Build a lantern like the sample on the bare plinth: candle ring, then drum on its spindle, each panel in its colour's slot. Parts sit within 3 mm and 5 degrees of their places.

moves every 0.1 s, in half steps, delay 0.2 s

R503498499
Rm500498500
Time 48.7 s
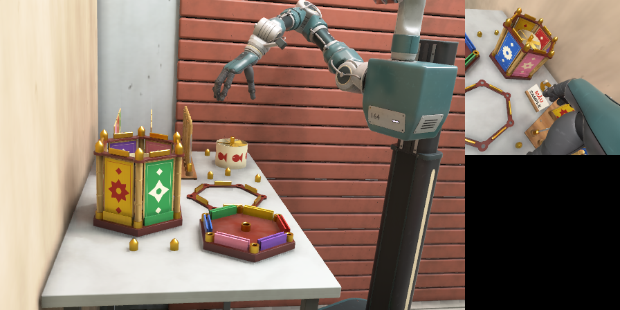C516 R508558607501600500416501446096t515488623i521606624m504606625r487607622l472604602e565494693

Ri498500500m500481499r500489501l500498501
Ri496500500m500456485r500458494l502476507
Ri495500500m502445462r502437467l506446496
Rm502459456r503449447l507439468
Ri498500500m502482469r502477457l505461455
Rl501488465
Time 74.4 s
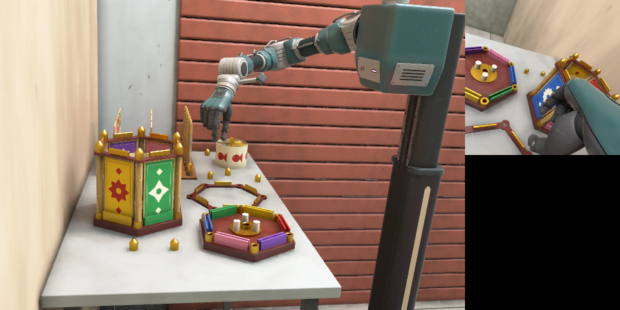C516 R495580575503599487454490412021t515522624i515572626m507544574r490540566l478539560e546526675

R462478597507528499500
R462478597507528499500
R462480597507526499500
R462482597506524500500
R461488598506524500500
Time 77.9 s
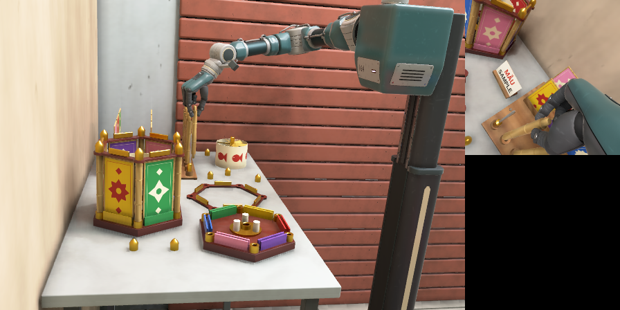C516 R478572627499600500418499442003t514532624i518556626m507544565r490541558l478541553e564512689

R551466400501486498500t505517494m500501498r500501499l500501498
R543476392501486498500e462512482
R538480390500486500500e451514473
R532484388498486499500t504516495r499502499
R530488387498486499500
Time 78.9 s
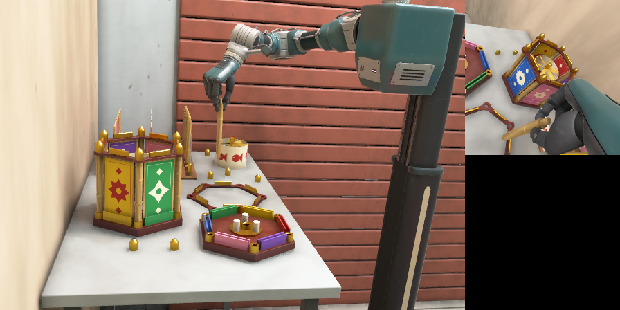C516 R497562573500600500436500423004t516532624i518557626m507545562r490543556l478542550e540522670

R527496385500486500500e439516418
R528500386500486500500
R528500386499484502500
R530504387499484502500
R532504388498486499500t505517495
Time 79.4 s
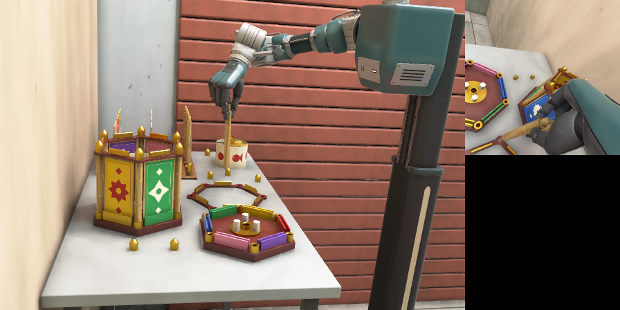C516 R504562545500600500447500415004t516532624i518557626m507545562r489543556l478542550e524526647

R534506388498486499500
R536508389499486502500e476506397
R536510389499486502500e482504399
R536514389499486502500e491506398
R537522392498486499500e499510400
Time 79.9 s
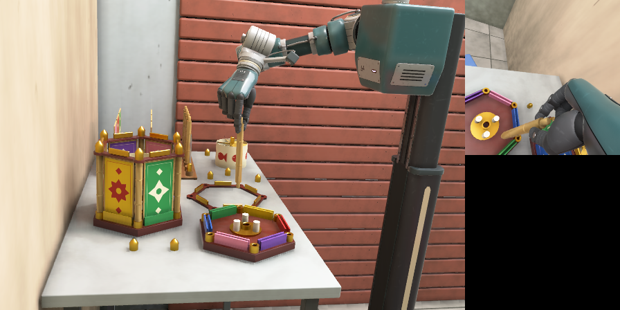C516 R512564516500600500458500409004t518532624i518557626m507545562r489543556l478542550e517529621

R538530394498488499500
R535542402500490500500
R532552414499490502500
R523556440499492502500t501517494
R513554469497494501500
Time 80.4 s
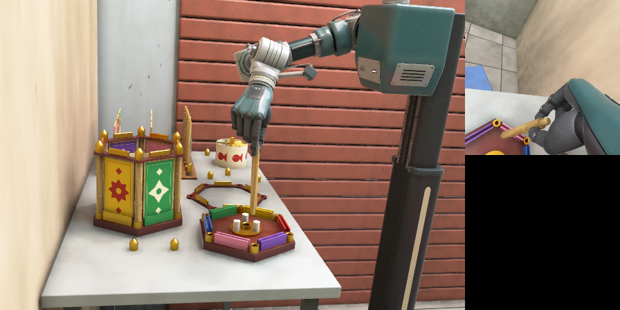C516 R520571493500600500467500406004t518532624i518557626m507545562r489543556l478542550e519533596

R505534489
R503514499
hold
R502500501500500500500
hold
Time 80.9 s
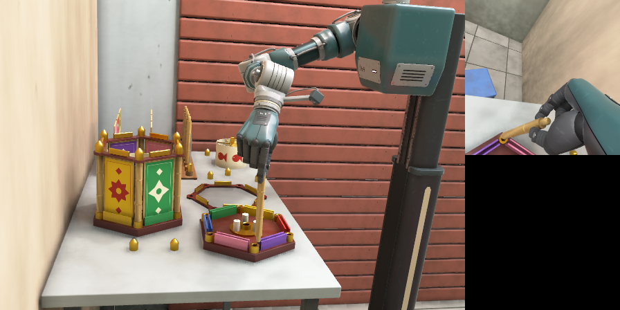C516 R522580487500600499470499405004t518532624i518557626m507545562r489543556l478542550e522537593

R502502501500500504500
R499506502501500509500
R501510503501500507500
R502510501
R502512501
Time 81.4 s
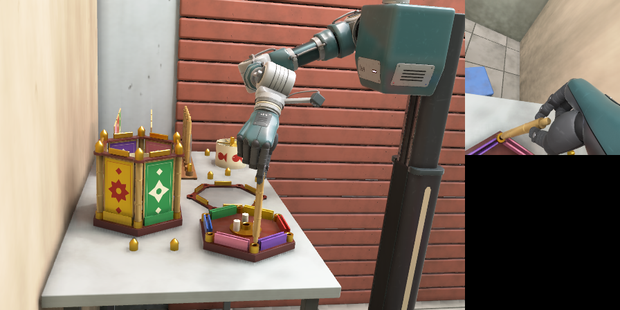C516 R522581487496600499470498404004t518532624i518557626m507545562r489543556l478542550e522537593

R502512501
R502512501
R503510499
R503510499
R503510499
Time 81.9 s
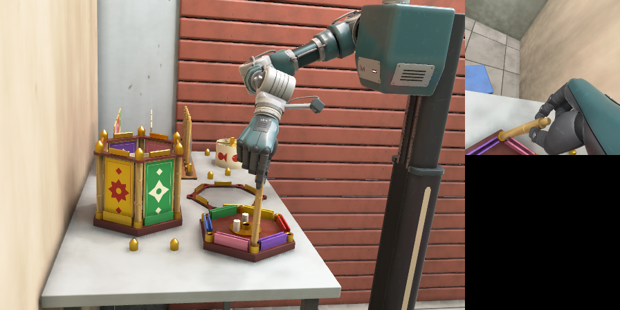C516 R522584487496600499471498404004t518532624i518557626m507545562r489543556l478542550e522539593

R502510501
R502510501
hold
hold
Rt501512496i501487495
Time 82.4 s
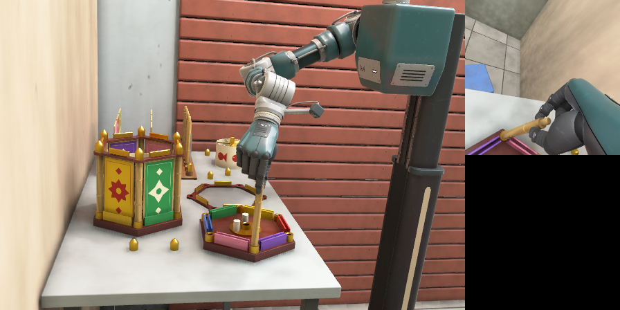C516 R522586487496600499470498404004t518532624i518557626m507545562r489543556l478542550e523540594

Rt500504499i500496499
R501500498t500499500i500501500
R501498498t500499500i500501500
Rt500499500i500502500
R502492501t500498500i500502500
R504466502t500495500i500507500m500499502r500499501l500499501
R502440501t499489500i499513499m500499506r500499502l501497503e485466500
R499426508499502502500t498492500i498511499r500498506l500499504
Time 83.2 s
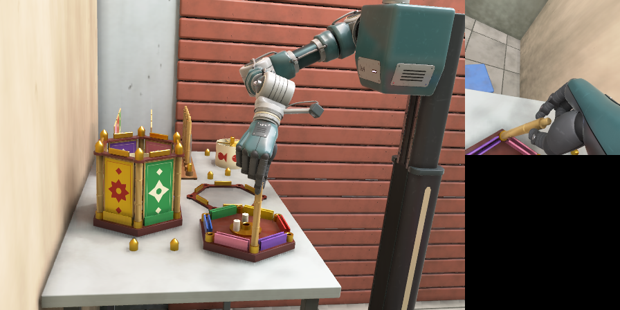C516 R522585487496600500470498404009t517529624i518560626m507545563r490543556l478542550e522539594

R494430524502504501500t498497500i498507500m500500506r500499504l501499506
R486438553500506500500m500500506r500499507l501499505
R476448579500510500500l500500503
R470460598501512498500m500500503r500499503l500500502
R467470603501512498500r500500502l500500502e491484598
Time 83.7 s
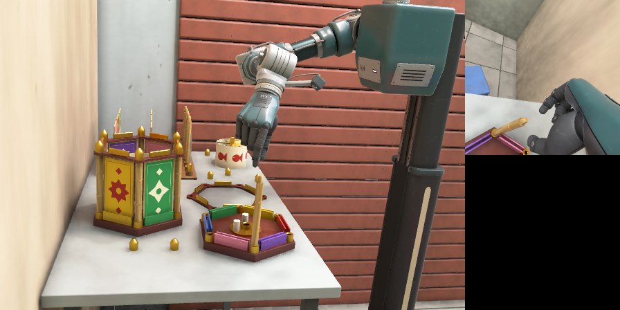C516 R519567496495600499466498406022t515521624i515573626m507544573r490541564l478539558e518531602

R467480605501512498500l501500501e498484603
R468488608501512498500r500500501l501500501
R468492608501512498500
R466494607503512499500
R467496605502514501500
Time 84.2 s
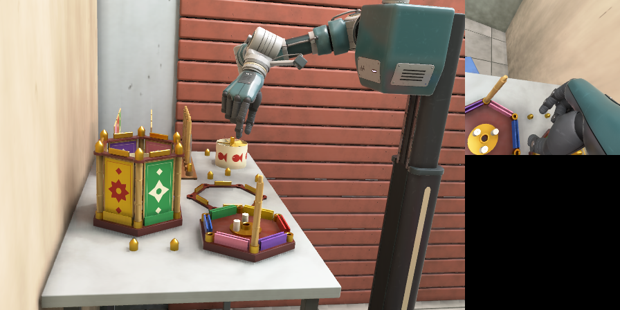C516 R509562524497600499456498410022t515521624i515573626m507544574r490540566l479539560e518528628

R467498605500514500500
R467500605501514498500
R466500607501514498500e544480592
R465502605501514498500e549480590
R465500605500514500500e552478583
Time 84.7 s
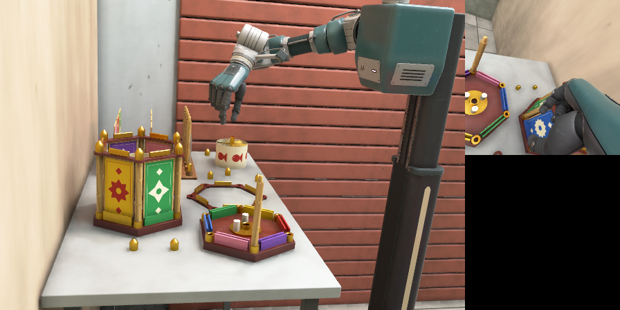C516 R500562552497600500445499416022t515521624i515573626m507544574r490540566l479539560e527525653

R465502605500514500500e555478575
R464502606500516500500
R464502606501516498500
R465504605501514498500
R467506605501514498500
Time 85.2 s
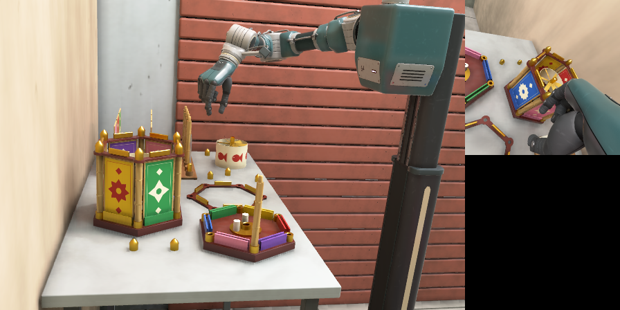C516 R490563579498600500435499424022t515521624i515573626m507544574r490540566l479539560e541520672

R466508607500514500500
R466508607500514500500
R468510606500514500500
R468512606501514498500
R468516606501514498500
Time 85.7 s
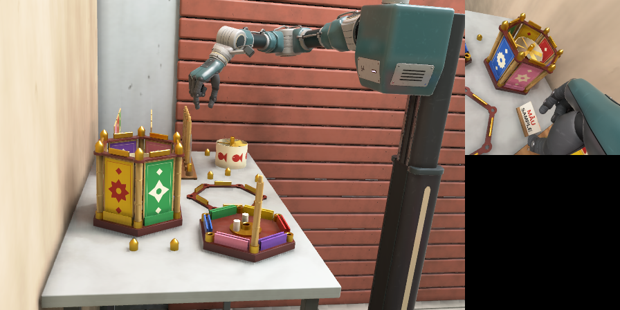C516 R480565607499600500426499433022t515521624i515573626m507544574r490540566l479539560e555516683

R467518603502512501500
R468524602502512501500
R469532600500512500500
R472542592500510500500e513498505
R481552570500508500500e502502501
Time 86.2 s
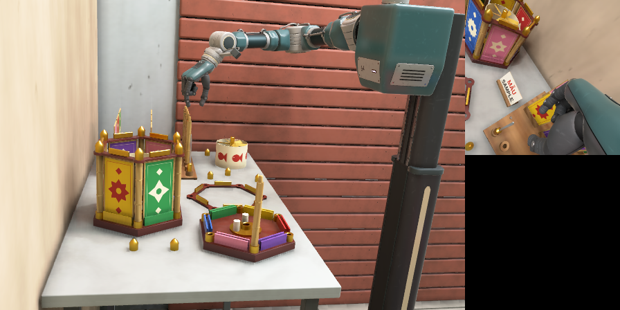C516 R471571633500600500419500441022t515521624i515573626m507544574r490540566l479539560e562514687

R488556543502508501500
R496538520
hold
hold
hold
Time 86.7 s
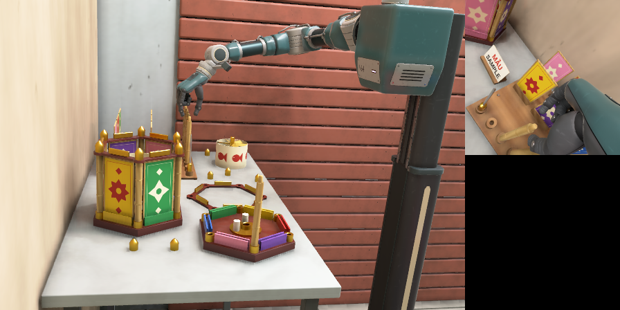C516 R468581645500600500416500446022t515521624i515573626m507544574r490540566l479539560e562515687

hold
R502512496t500502500i500496500
R502528494498500499500t500505500i500494500
R502536494i500494499
R503532497t500504500i500494499
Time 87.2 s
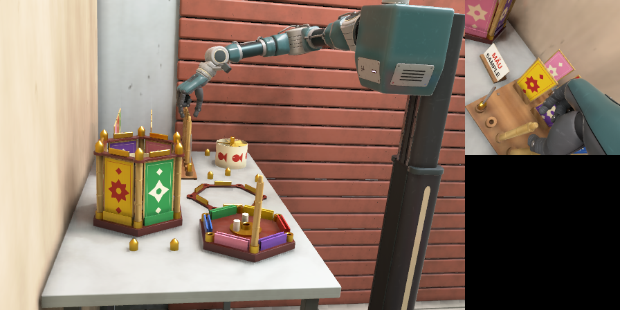C516 R468585644500600499416500446017t515524624i516568626m507544574r490540566l479539560e562515687

R503524499t500504500i500495500
R503518499
Rt500504500i500496500
Rt500504500i500495500
Ri500495500
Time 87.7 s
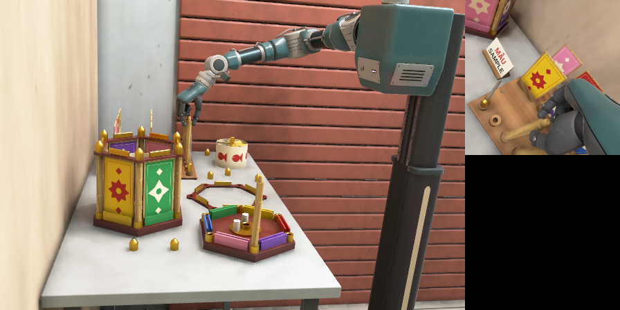C516 R468590644500600499416500446008t515530624i516561625m507544574r490540566l479539560e561518686

Rt500504500i501495500
R503496497t500503499i501496499
R503494497t501510497i502491496m500500498r500500498l500500498
R503490497t501516495i502485494m500500497r500500497
R503482499t501517494i502485494m500500497l501500497
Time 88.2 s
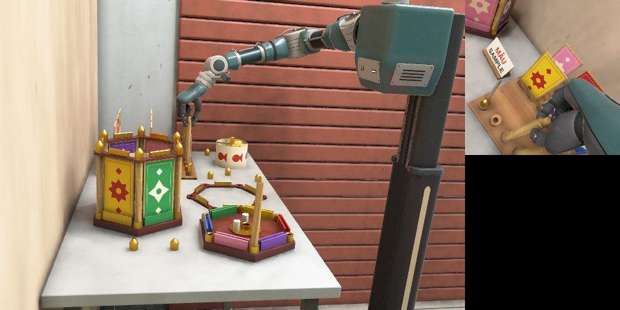C516 R468590644500600499416500446004t515532624i516558625m507544573r490540565l479539559e561517686

R503464497t502517494i503485494m500500497r500500497
R505446493499496502500i503484494m500500497r500500497l501501498
R515432476500492500500m500500497l500500498
R527428457500488500500m500500497r500500497l500500498
R542436431500482500500
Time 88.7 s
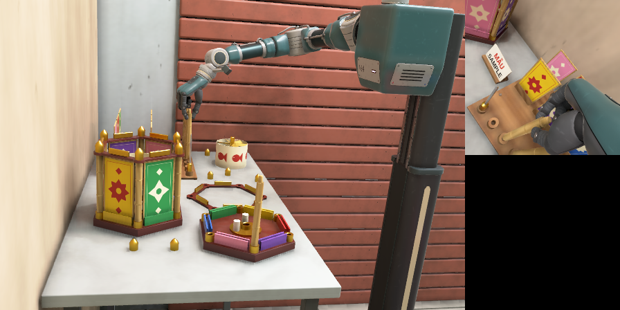C516 R469578641500600499418500443003t515533624i517558625m507544568r490540561l479540555e563514688

R551448415500480500500t503515495m500500497r500501497l500501498
R558464403500478500500
R559474401500478500500m500500497r500501498l500501498
R560482399501476498500
R559488397501476498500m500501498r500501498l500501498e480504491
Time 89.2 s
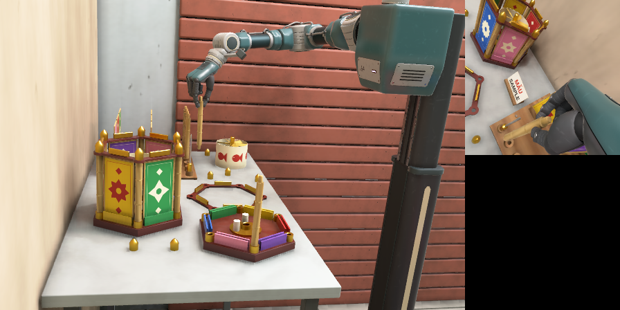C516 R483567620499600500430499429003t515533624i517558625m507544564r490541558l478541552e564512688

R559492397500476500500
R560494397498474499500
R560498397498474499500
R559498397500474500500
R555498395500472500500
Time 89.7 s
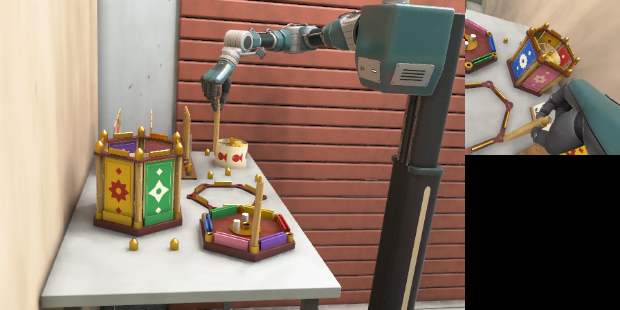C516 R496566597500600499445499416003t515533624i517558625m507545562r490542556l478542551e556515684

R551496394500472500500
R549498393498472499500e439522448
R551498394498474499500
R553498394500474500500t504516495r500501500
R553496394500472500500
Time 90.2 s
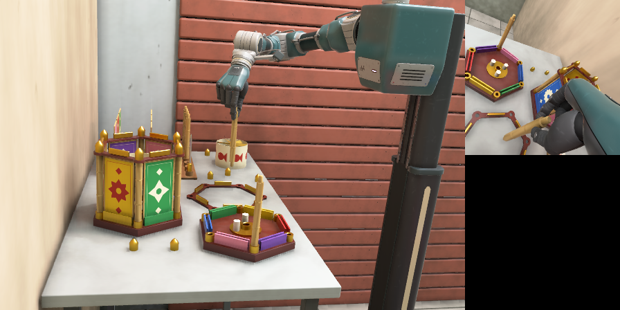C516 R511566567500600499469499405003t515533624i517558625m507545562r490542556l478542551e541522671

R553498394500472500500
R555500395500474500500
R555502395500476500500
R555504395500476500500e453514404
R555506395500476500500
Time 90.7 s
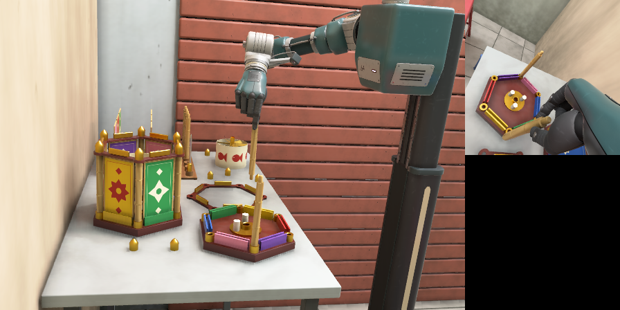C516 R524566541501600500492500400004t516533624i517558625m507545562r490543556l478542551e526529649

R554510397499476502500
R554516397497476501500
R553522399498478499500
R551532404500480500500
R547542414500482500500
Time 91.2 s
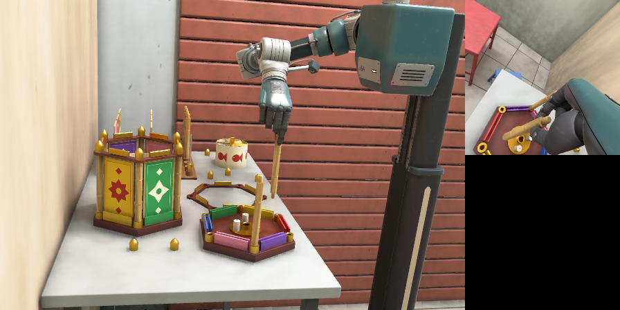C516 R538570515501600500513500401004t517533624i517558625m507545562r490543556l478542551e519533622

R535550437498486499500
R522548464497490501500
R510532487
hold
R502500501500500500500
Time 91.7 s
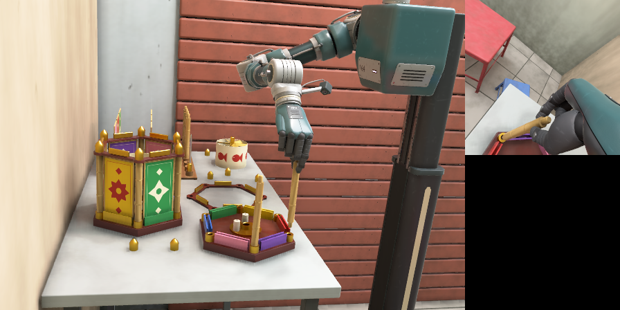C516 R544580504500600499522499403004t517533624i517558625m507545562r490543556l478542551e521539608

hold
R501500498
hold
hold
hold
hold
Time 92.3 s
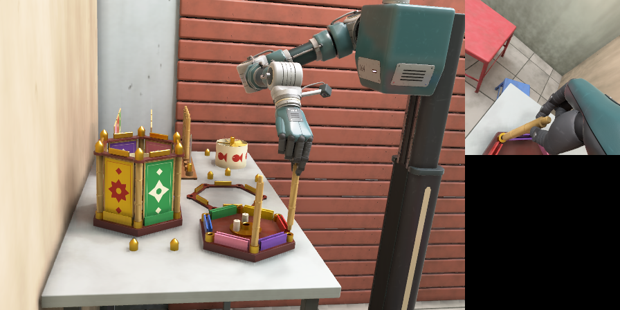C516 R544580504501600499522499403004t517533624i517558625m507545562r490543556l478542551e521539608

hold
hold
R502500501
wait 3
R504502500497500501500
R504506502495500502500
R505510504495500502500
R504510502
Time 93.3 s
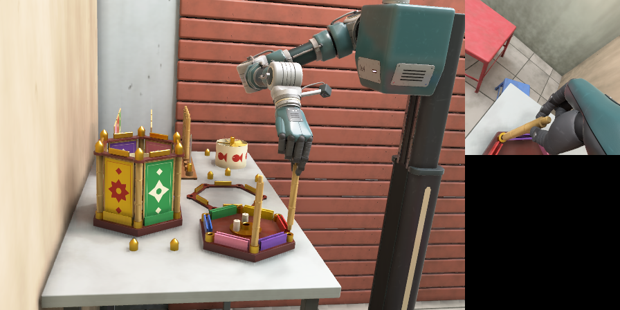C516 R544580504500600498522498403004t517533624i517558625m507545562r490543556l478542551e521540609

R503510499
R501510498
R503510499
R503510499
R503510499
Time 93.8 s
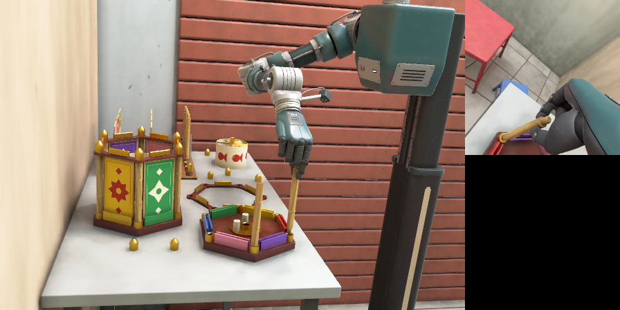C516 R544583505500600496522497403004t517533624i517558625m507545562r490543556l478542551e522542610

R503510499
R503510499
R503510499
R503508499
hold
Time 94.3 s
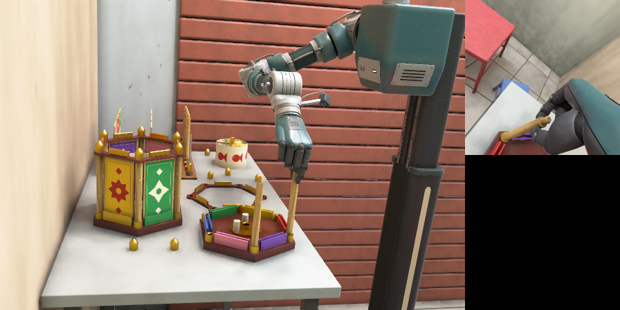C516 R544586505500600496522496403004t517533624i517558625m507545562r490543556l478542551e523543610

R501502498
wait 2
R503500499t501508498i501492497
R503498499t500501500i500499500
Rt500499500i500501500
R503496499t500499500i500502500
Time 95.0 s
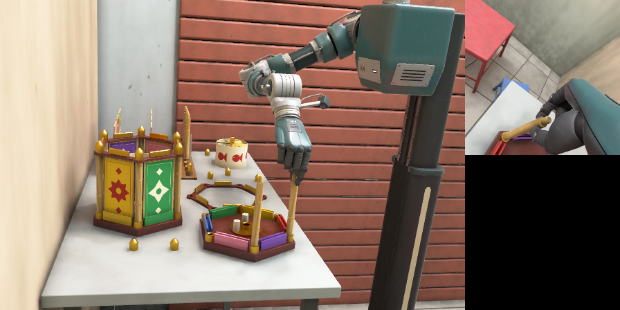C516 R544586505500600496522497403005t516532624i516559626m507545562r490543556l478542551e523543610

Rt500498500i500502500
R503492499t501498500i500502500
R503468499t500494500i499507500m500499504r500499502l500499503e490480498
R500440500t499496500r500498506e483468499
R495424507499506497500t499497500m500499508r500499505l501498506e482464507
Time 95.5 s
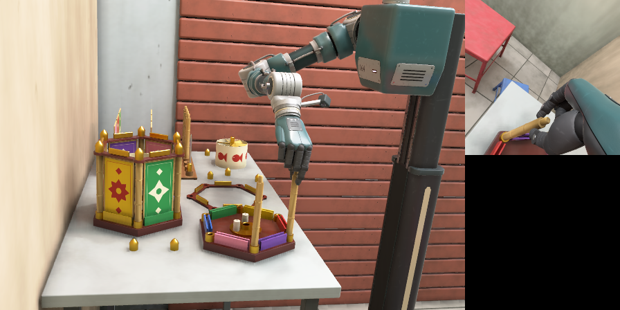C516 R544582505500600496522496403012t516527624i516565626m507544565r490542557l478541552e522542610

R488424519498512495500t499499500m499499507l500499504e484466522
R471432544498518495500m499500506r500500502l500500503
R455446570497522492500m500500503r500500502l500500502
R444462587497526492500m500500502
R439476594498528490500r500500502
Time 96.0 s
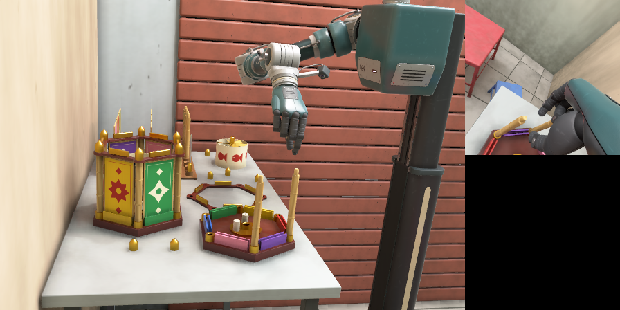C516 R538566513503600494511494401015t515526624i516568626m506544573r490541563l478540557e519534619

R439488594498530490500l501500501
R437496593496532490500r500500502
R439502594496532490500r500499501
R438510595496532490500r500499501l500499501
R443522595496534490500
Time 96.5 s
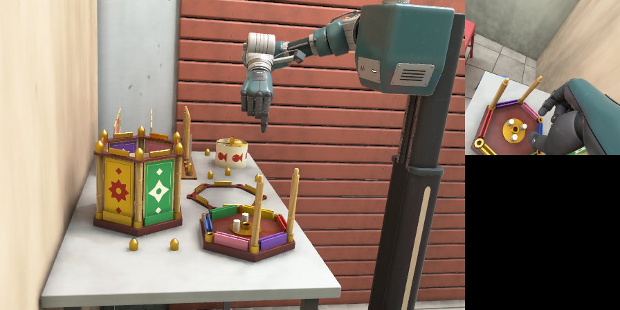C516 R520563539510599488480490402015t515526624i516568626m506543574r490541565l479540559e526532647

R445534594497536488500
R447540595497536488500e560488579
R447540595496534490500
R449538596496534490500
R449536596496534490500
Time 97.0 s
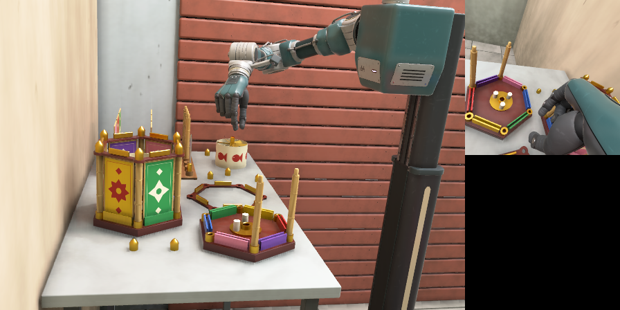C516 R507571561515597481453490412015t515526624i516568626m506543574r490540566l479539560e541530668

R449534596496536490500
R447534595496536490500
R446532597496534490500
R446532597496532490500
R448532598498530490500
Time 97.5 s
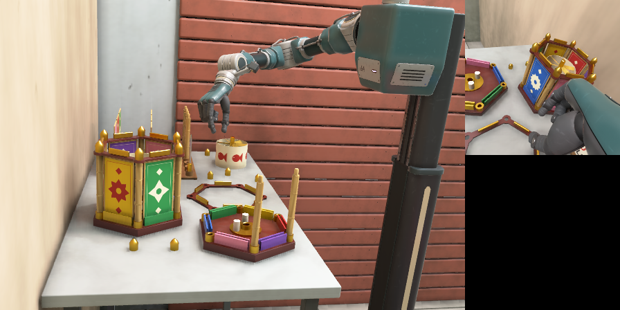C516 R491580588518594471426493433015t515526624i516568626m506543574r490540566l479539560e553527679

R449532596498530490500
R447530595497530492500
R450530594497528492500e508496506
R454526585496524494500e502500501
R462526571498518495500e499506497
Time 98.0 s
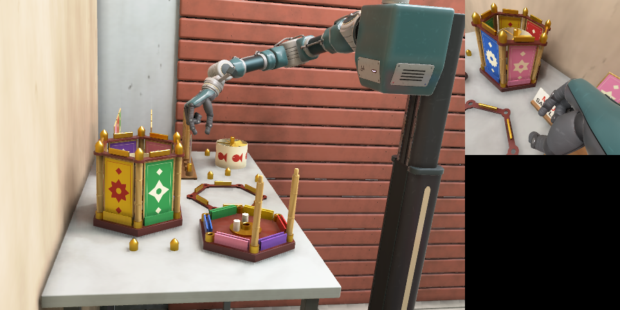C516 R478588610517592464412498453015t515526624i516568626m506543574r490540566l479539560e558525683

R477532545500512496500e496514494
R489540521e493518491
R498562506
R500584500
R503596497
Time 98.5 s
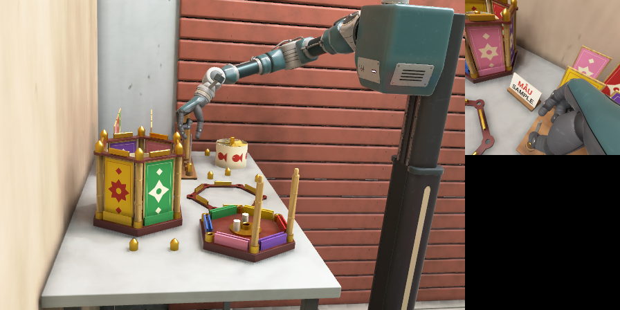C516 R472601621517590461408500461015t515526624i516568626m506543574r490540566l479539560e557529681

R503590499
R503576499
R503558497
R502530496
hold
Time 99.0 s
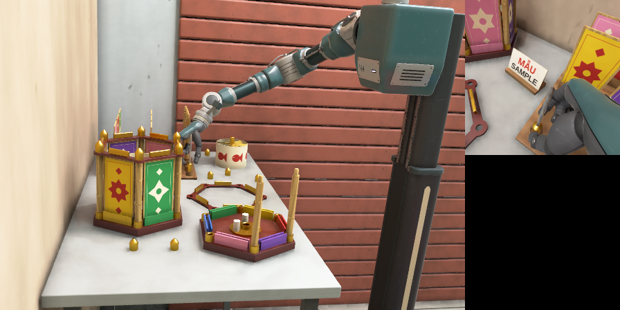C516 R472620621517590461408500461015t515526624i516568626m506543574r490540566l479539560e556541674

hold
R503498499
Rt499503500i499497500
R503496499501502503500t500505500i500495500
Rt500505500i500494500
R503496499t500504500i500494500
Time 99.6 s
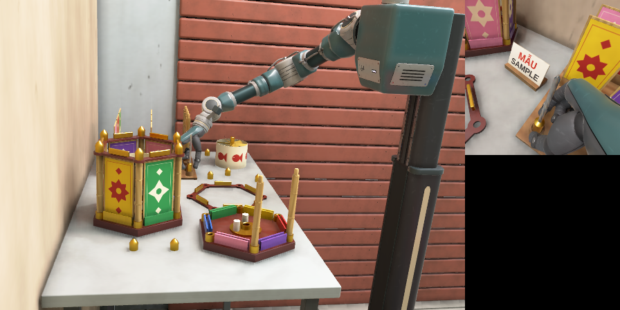C516 R472621621516591461408500461012t515528624i515566626m506543574r490540566l479539560e556541674

Rt500504500i501494500
Rt500504500i501494500
Rt500499500i501494500
Rt500505498i500494498
Rt501512496i501489495m500500497r500500497l501501498
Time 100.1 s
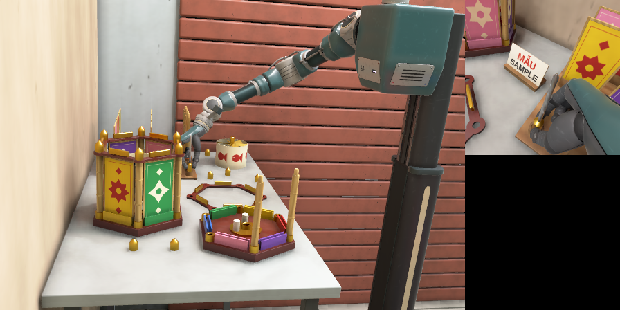C516 R472620621515591461408499462005t515530625i516558626m506543574r490540566l479539560e556541674

R503498499t502518494i503486494
R503496499m500500497r500500497l501500497
R503494499i502486495m500500497r500500497l500500497
R501492498m500500497
R501488498i501485494m500500497r500500497l500500498
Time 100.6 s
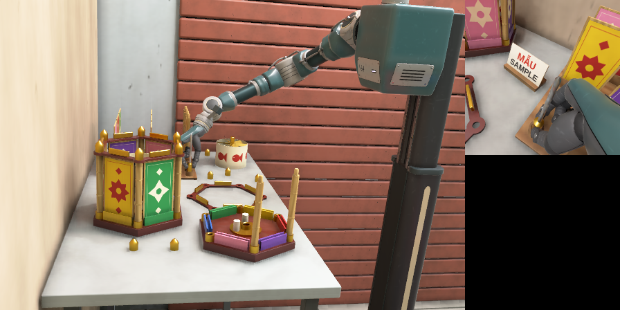C516 R472620621516591461408499462003t515533624i517558626m506543570r490540562l479539556e556541674

R502482496m500500497r500500497l501501498
R503466497
R504450495500498500500m500500497r500501498l500501498
R511436479500494500500e501466518
R519436456500490500500e494462515
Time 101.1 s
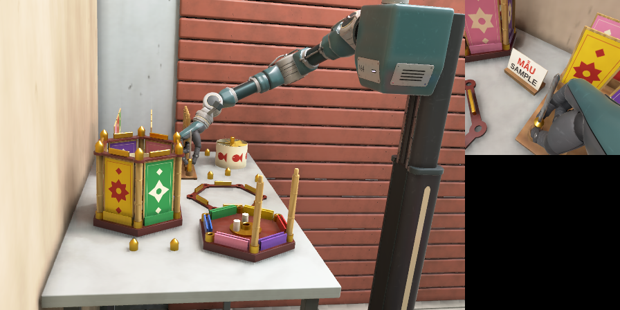C516 R472614621516591461408499461003t515533624i516558625m506544566r491540558l479540553e557537677

R527442431500488500500m500501498r499501499l500501498e492472508
R536454413500486500500
R541466402500484500500
R543474399500482500500r500501499
R542480396498482499500
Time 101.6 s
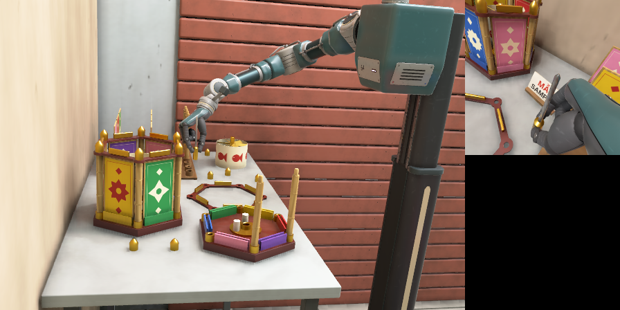C516 R479601604520591463413499452003t515533624i516558625m506545563r490541557l478542551e555531678

R543486397498482499500
R543490397500482500500
R543492397500480500500e465516466
R542492396500480500500
R542492396500480500500
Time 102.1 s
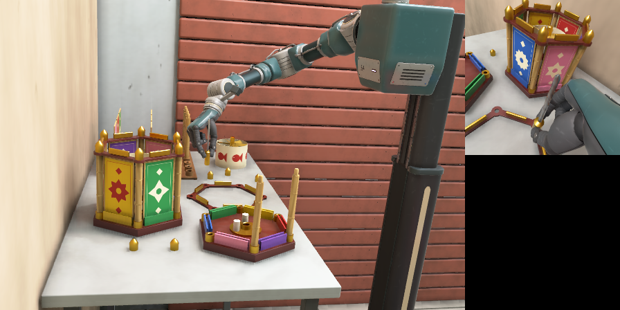C516 R490598578526591467422499438004t515533624i516558625m506545563r490542556l478542551e548536672

R543494397500480500500
R544496395500480500500
R543498397500480500500
R543498397500482500500
R543502397500482500500e465520429
